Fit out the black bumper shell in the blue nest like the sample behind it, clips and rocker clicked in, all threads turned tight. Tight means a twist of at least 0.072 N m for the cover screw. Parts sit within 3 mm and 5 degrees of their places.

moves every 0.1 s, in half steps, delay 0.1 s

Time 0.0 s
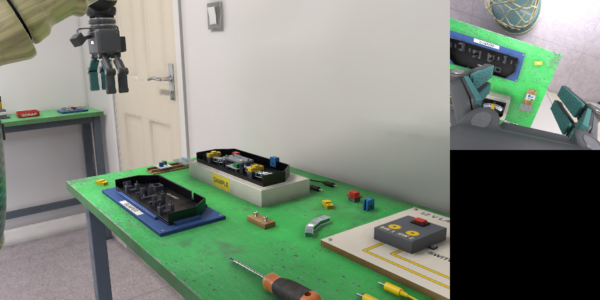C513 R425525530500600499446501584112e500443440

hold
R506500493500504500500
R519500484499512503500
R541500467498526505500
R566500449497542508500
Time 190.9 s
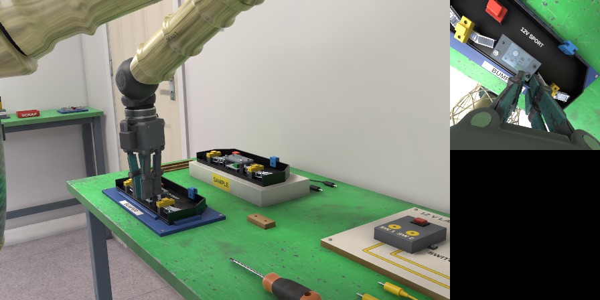C513 R453573481501600500585499448013e523458402

R515502494498402501500e508510482
R516502496498408501500e505508485
R515502499499418498487e505508490
R509502501499446498500
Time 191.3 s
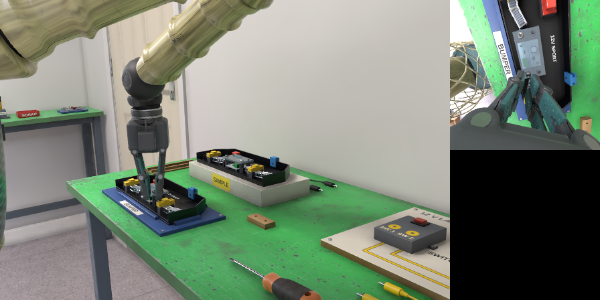C513 R457573480500600500599500515013e525460398

hold
R494500502500528500500
R487500501500572500500
R484500502500594500500
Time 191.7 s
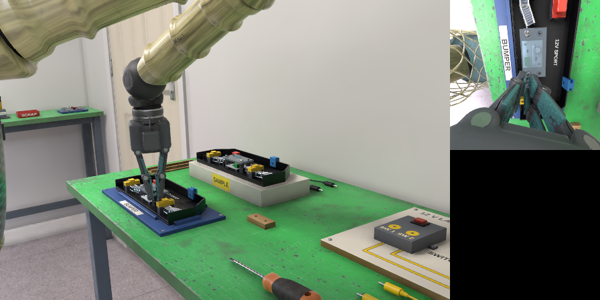C513 R457573480501600500599499516008e525460398

R483500506500600500500e496494517
R484500508500600500500e495498519
R487500511502600499500e493494520
R489500515502602499500e493492522
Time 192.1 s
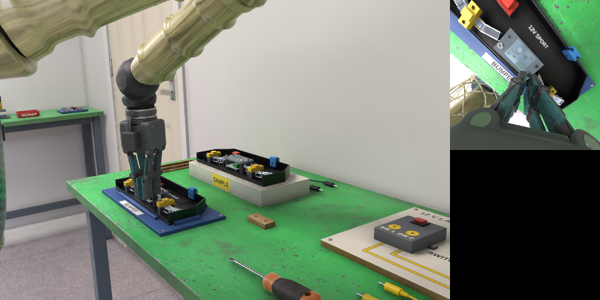C513 R453573481500600499584499446008e524459401

R493500516502598499500
R496500517502588499510
R500500511502558499505
R502500506500526500500
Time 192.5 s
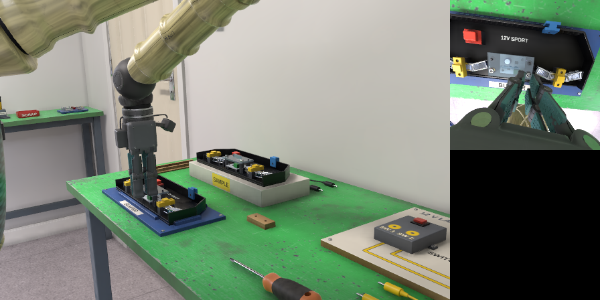C513 R451573484500600500534500406018e522457406

hold
hold
hold
hold
R507502495501458497500
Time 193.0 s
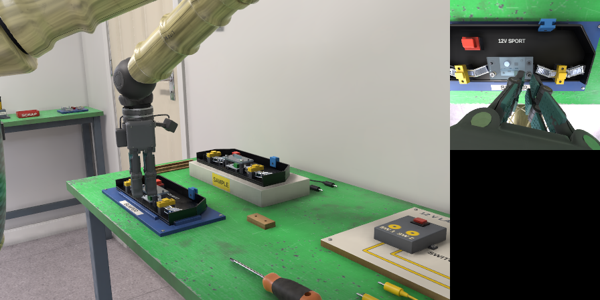C513 R451573484500600500528500404013e522457406

R510502487501416497500e506508483
R511502485499400498500e510512477
R512502487497398499500e509512479
R513502490498398501500
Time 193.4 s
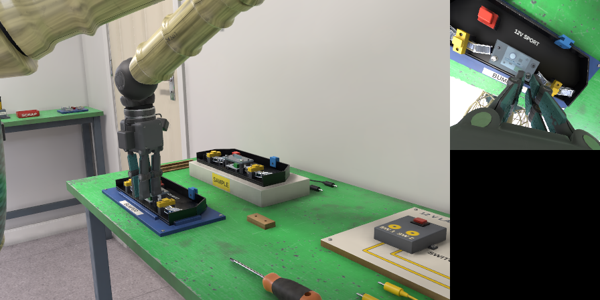C513 R453573481501600500576499435013e523458403

R512502493498400501500
R515502494499404498500
R514502497499410498500
R513502499498422501487e506510489
